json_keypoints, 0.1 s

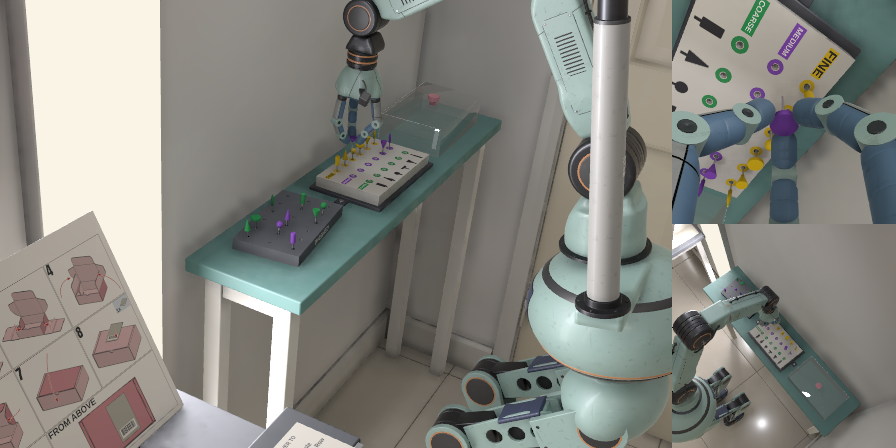R 460 21 117, 1 1 -100, 100 7 1, 15, tips 0 -15 147, 13 8 147, -14 8 147. Base. Camera -288 1576 872, 39 -78 -49, -87 -48 9
{"arm": {"points": [458.5, 19.7, 236.9, 442.2, 19.9, 116.8, 476.8, 22.3, 117.1], "thumb": [0.0, -15.2, 146.6], "index": [13.1, 7.6, 146.6], "middle": [-13.6, 8.0, 146.6]}, "base": [0.0, 0.0, 0.000]}

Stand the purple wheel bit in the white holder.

{"arm": {"points": [454.6, -29.8, 235.9, 444.8, -29.8, 115.9, 465.1, -28.7, 115.9], "thumb": [0.0, -10.7, 144.6], "index": [8.0, 4.6, 144.2], "middle": [-7.7, 5.4, 144.3]}}
